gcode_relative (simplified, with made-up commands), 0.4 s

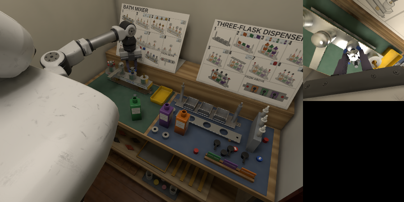R 809 127 131, 0 -1 -100, 61 -79 1, 30. Camera 97 -315 676, 66 30 -69, 40 -91 -1

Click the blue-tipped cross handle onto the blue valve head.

G91 G1 X0.1 Y-0.1 Z-10.2 A0.0 B0.0 C0.0 S20.4
